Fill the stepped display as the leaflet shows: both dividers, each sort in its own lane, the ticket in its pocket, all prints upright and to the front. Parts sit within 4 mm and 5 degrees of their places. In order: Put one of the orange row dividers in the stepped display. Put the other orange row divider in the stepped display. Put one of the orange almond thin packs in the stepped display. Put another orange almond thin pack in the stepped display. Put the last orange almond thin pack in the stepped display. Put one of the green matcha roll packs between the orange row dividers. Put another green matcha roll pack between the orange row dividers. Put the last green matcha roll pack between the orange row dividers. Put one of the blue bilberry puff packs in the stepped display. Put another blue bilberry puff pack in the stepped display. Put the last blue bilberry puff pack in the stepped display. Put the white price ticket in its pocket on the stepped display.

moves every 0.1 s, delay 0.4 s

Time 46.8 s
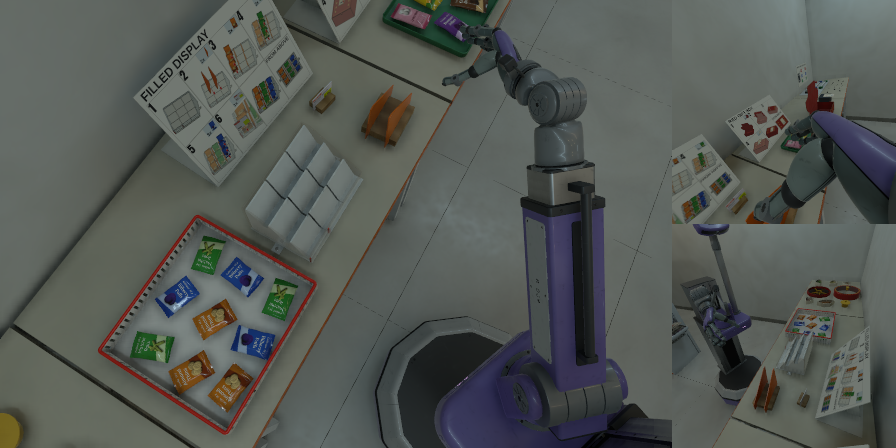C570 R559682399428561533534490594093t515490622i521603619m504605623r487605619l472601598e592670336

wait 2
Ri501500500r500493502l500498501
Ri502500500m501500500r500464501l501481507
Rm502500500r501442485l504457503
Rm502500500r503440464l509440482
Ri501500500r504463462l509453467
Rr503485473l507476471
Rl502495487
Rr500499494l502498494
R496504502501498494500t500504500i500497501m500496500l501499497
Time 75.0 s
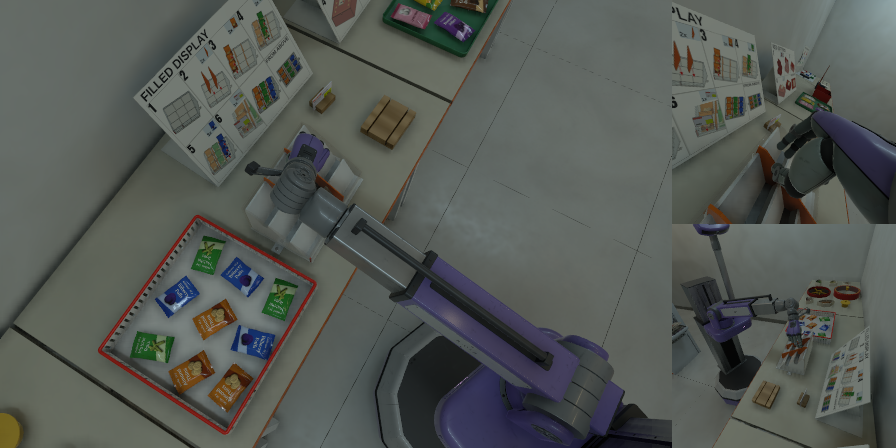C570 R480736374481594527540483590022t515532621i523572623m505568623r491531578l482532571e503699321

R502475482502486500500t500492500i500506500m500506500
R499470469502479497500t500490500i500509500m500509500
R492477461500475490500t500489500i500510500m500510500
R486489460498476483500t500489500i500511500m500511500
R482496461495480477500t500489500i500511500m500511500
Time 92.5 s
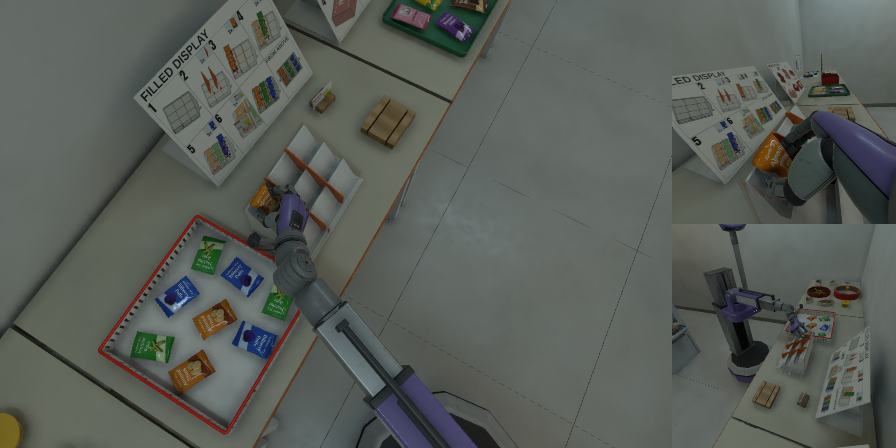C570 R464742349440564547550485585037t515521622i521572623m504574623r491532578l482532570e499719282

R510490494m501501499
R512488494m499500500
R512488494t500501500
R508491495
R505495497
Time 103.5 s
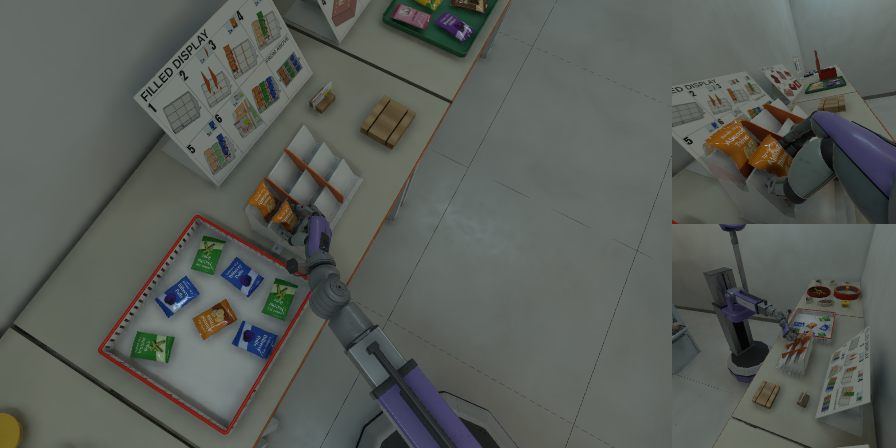C570 R477751342430551550550486585041t515520622i523576623m506576623r491532578l482532571e515731273

hold
hold
hold
R499492489499499493500t500498500i500502500m500501500
R495486477497498484500t500494500i500506500m500505500
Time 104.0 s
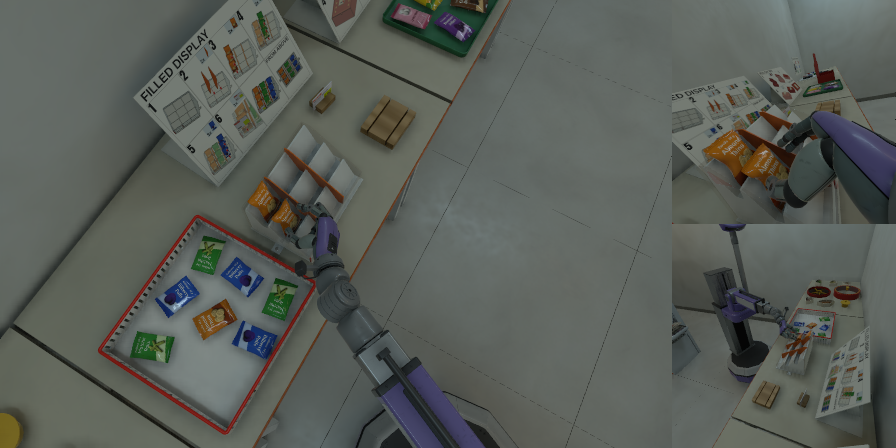C570 R481746340430551550550486585043t515519622i524576623m507577623r491532578l482532571e519728270

R485483465495495473500t500491500i500509500m500508500
R474487460494492467500t500489500i500510500m500510500
R463490455494487465500i500507500
R456494453495482466500t500496500
R451497452498477472500
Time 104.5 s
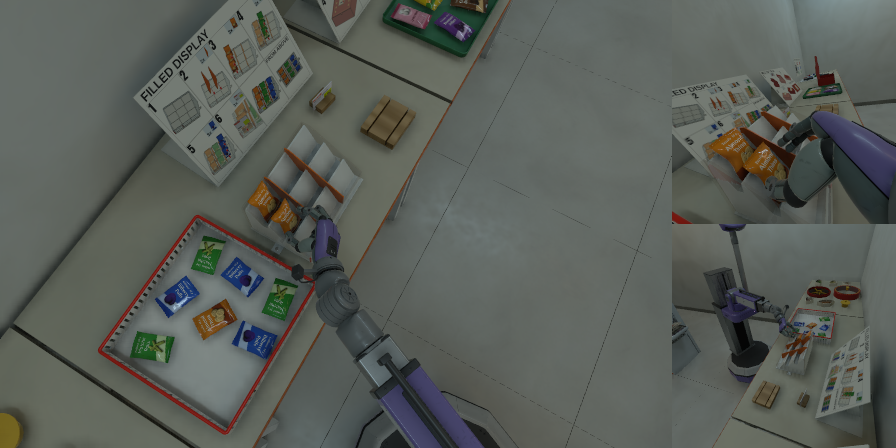C570 R480744334437562547547481586050t515515622i524580623m507580623r491532578l482532571e515720265

R447500451500473477500
R447504452500473478500
R447506455499474475500
R450508462497477471500
R457509469495481467500
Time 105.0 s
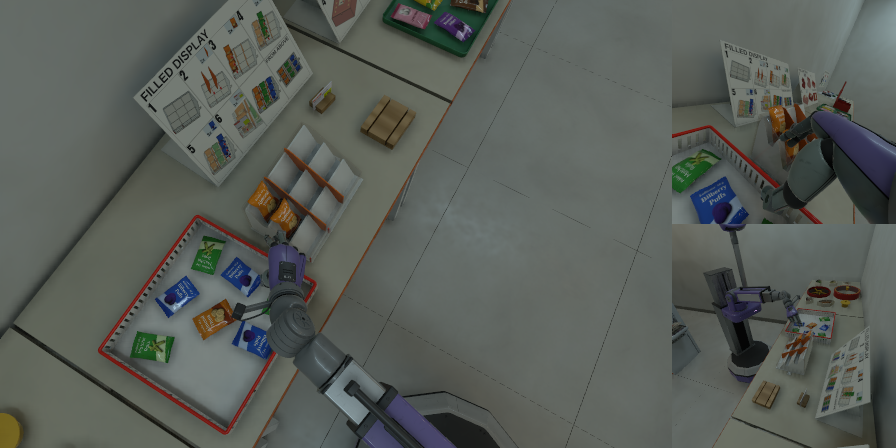C570 R461741311468590531508470595068t515506622i524589623m507589623r491532578l482532571e496710253

R464512476494485464500
R470515481494488465500
R480519488495492472500
R489520493497495481500
R496514497
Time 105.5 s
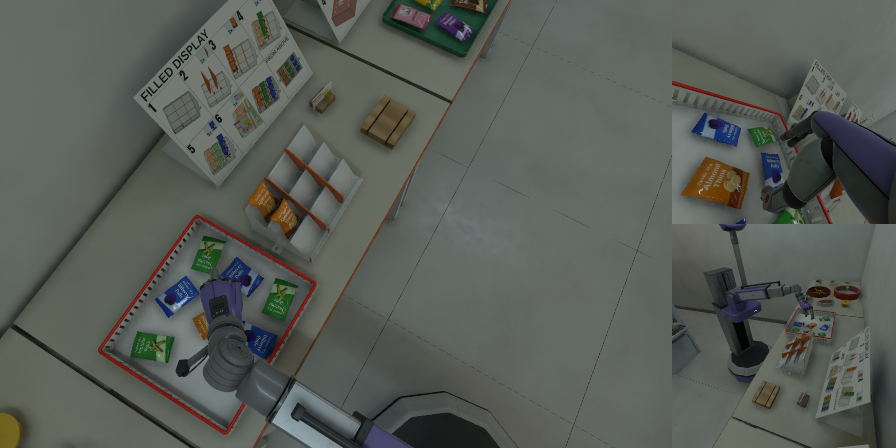C570 R439746292505598520460483590068t515506622i524589623m507589623r491532578l482532571e469705246

R500505499499499497500
hold
hold
R501499500
hold
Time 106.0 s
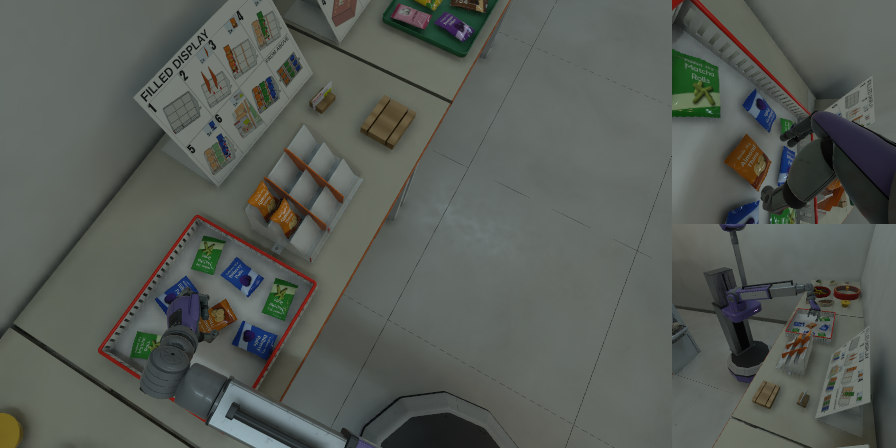C570 R432754287537591517449504586068t515506622i524589623m507589623r491532578l482532571e454708246

hold
R501512501
R502525501501499500500
R502530501
R502525501
R502520500
R501515500
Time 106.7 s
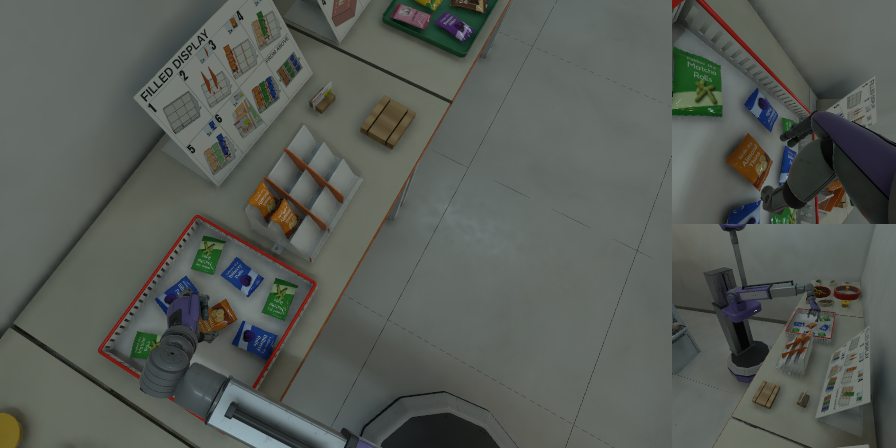C570 R432757288537591517449505586068t515506622i524589623m507589623r491532578l482532571e454712246

R501508500
hold
R502499500
hold
hold
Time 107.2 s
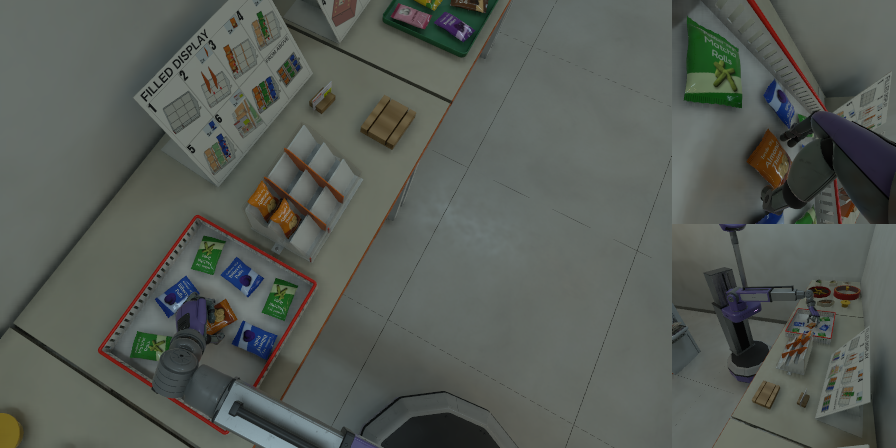C570 R432768288537591518448504585068t515506622i524589623m507589623r491532578l482532571e454721246

Rt502513500i497501499m497490500
Rt503522500i497499500m497492501
Rt503521500i498486501m498492501
Rt502514499i500486501m500492501
Ri500487500m500491500
Ri500487499m500490499
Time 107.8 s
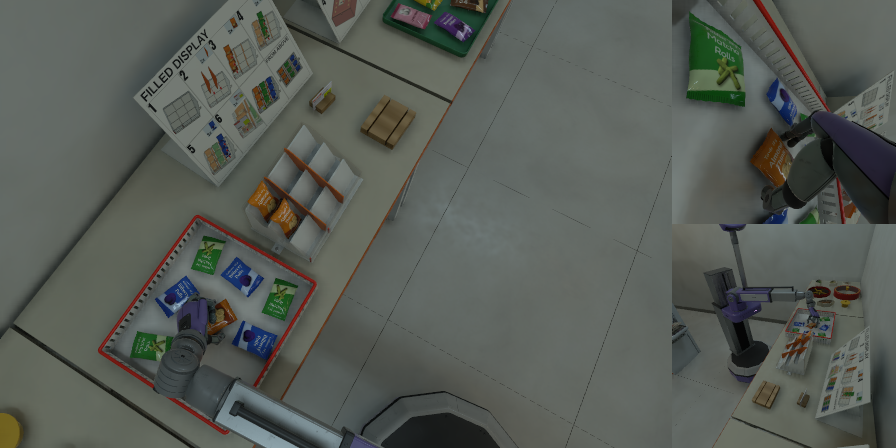C570 R432768288537591518448504585059t516513622i522589623m505584623r491532578l482532571e454721246

Rt500501500m500490499
hold
Ri500494499
Ri500496500
Ri500498500
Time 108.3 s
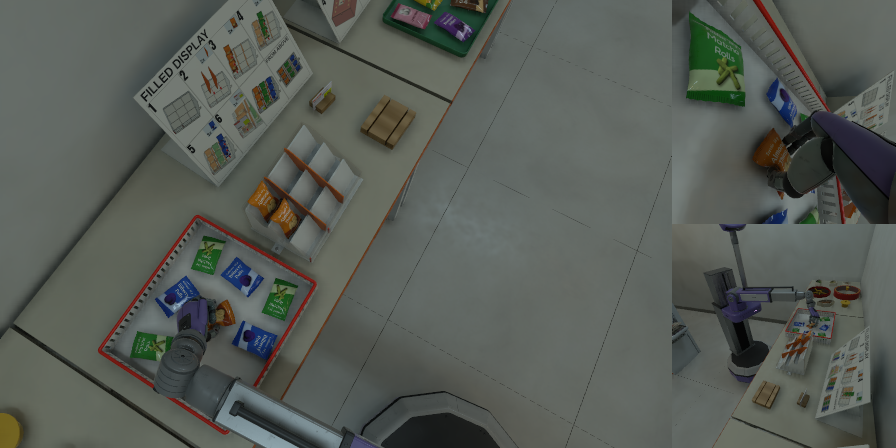C570 R432768288537591518448504585027t518529622i521571623m504571624r491532578l482532571e454721246

hold
hold
hold
hold
hold
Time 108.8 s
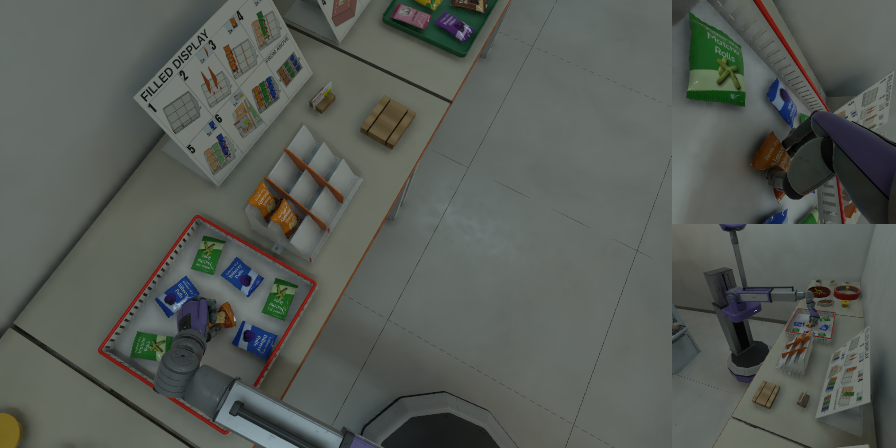C570 R432768288537591518448504585023t518528622i521566623m504566623r491532578l482532571e454721246

hold
R501494500
R501488500500500501500
R504478502501501506500
R509470504502503512500
R518467509503506522500
R526467515504509531500
R536468522505512536500
R542468527505515536500
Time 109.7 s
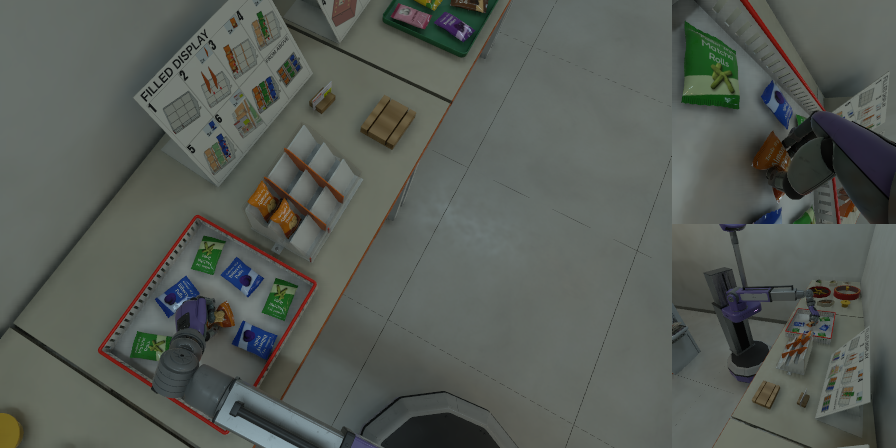C570 R433763288533593518449501586023t518528622i521566623m504566623r491532578l482532571e458715246

R547468534504519532500
R550469539503522527500
R552472544501524521500
R551476547500525517500
R550484551500525519500
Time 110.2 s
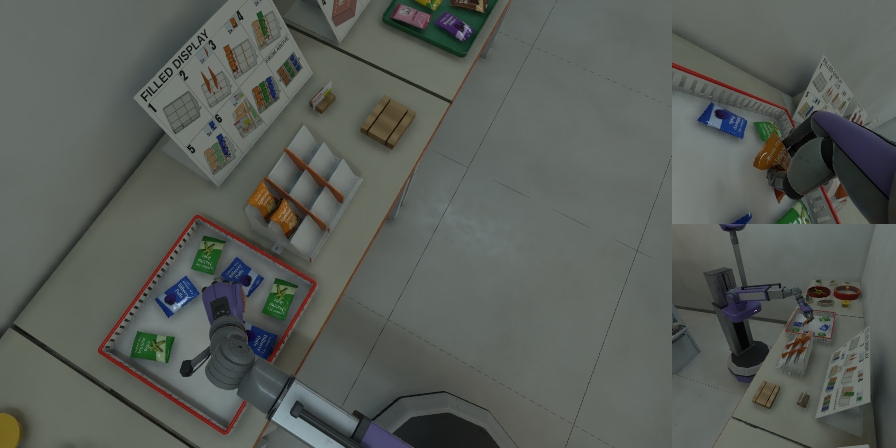C570 R446748298486596523473474593023t518528622i521566623m504566623r491532578l482532571e488710249

R548494552500524523500
R544507551501521529500
R537516545502517532500
R527524531503512527500
R519525518502507519500
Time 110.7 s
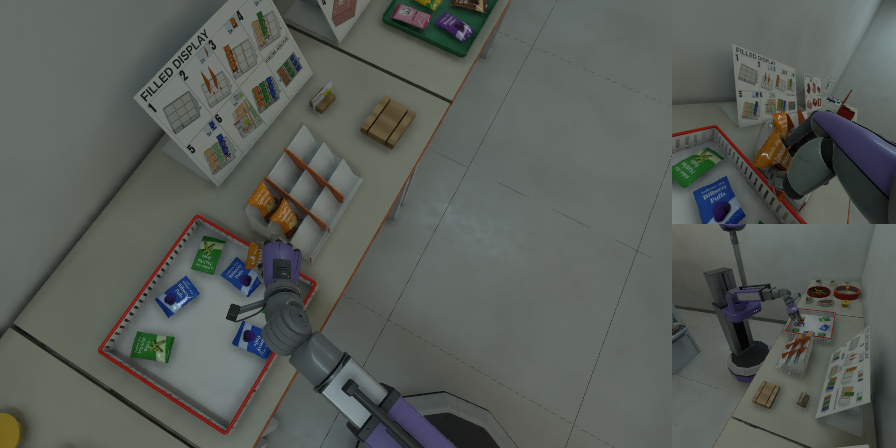C570 R469736321464587534521472594023t518528622i521566623m504566623r491532578l482532571e505707262

R510518507501504510500
R505508502
hold
hold
hold
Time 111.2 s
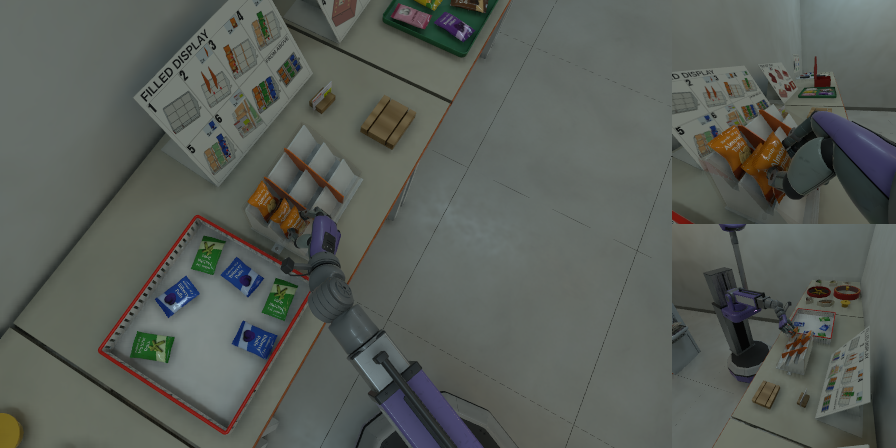C570 R482744337439565546550486586023t518528622i521566623m504566623r491532578l482532571e517721270

hold
R505513499500500499500
R509525497
R510531496500499499500
R509527496
R508521498
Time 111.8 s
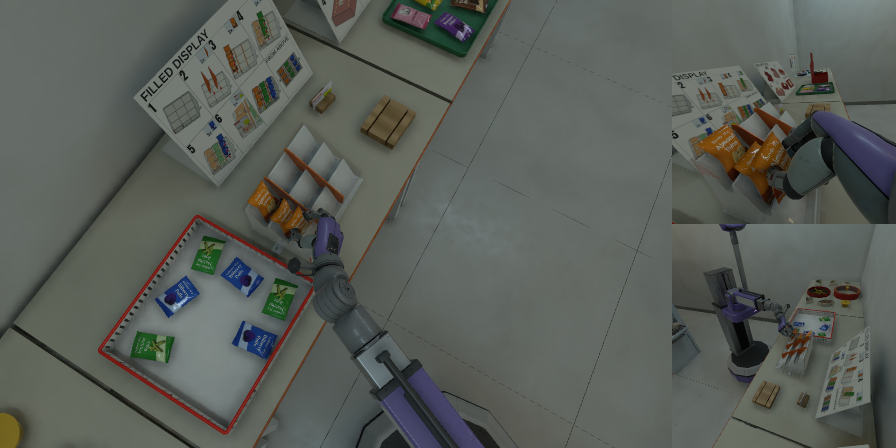C570 R483745338439564547551486585023t518528622i521566623m504566623r491532578l482532571e517722270

R506515498
R504509499
hold
hold
hold
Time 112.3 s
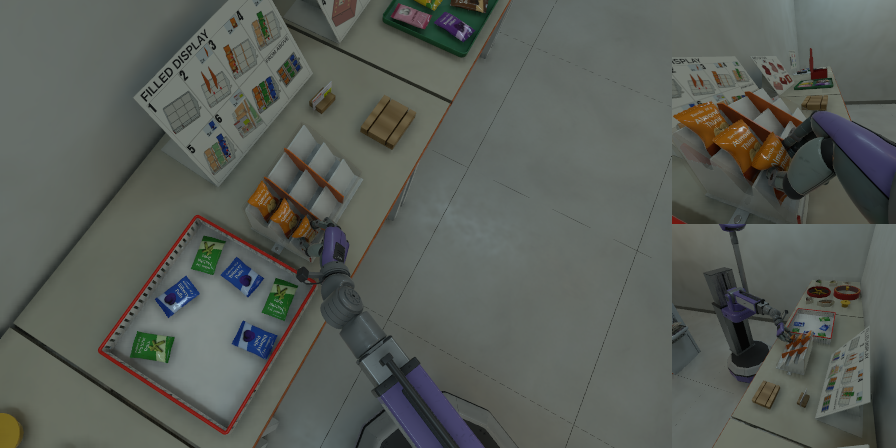C570 R487758336440565546550485585023t518528622i521566623m504566623r491532578l482532571e521732268

hold
Rt499494500i500506500m500507500
hold
Ri500505500
hold
hold
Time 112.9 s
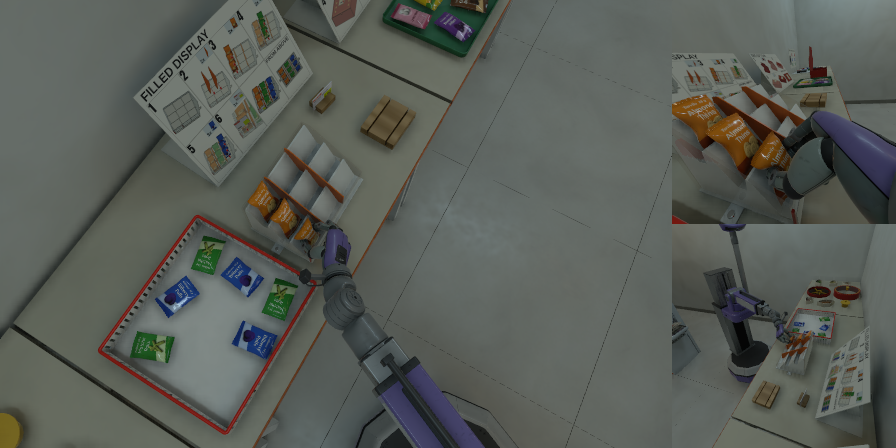C570 R487760336440565546550486585026t518527622i521568623m504568623r491532578l482532571e521733268

hold
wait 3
R503497498t498498500i502502500m502502500
R506494497t498496500i502504500m502504500
R509491495
R511489494i501502500
